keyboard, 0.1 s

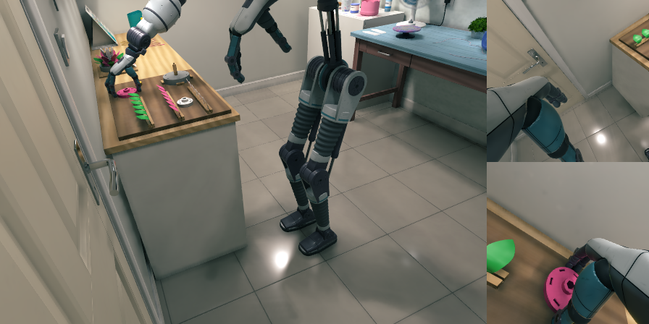R -608 561 1508, -1 100 0, -92 -1 -38, 95, tips 21 0 153, 33 113 155, 9 117 154. L 27 251 822, 27 96 12, 87 -30 39, 119, tips 22 14 152, 30 -130 154, 6 -130 154. Base. Camera 1398, -4 56 83, 100 7 0

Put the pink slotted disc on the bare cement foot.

R> x18 thumb 0 2 0 index 0 -1 0 middle 0 -2 0
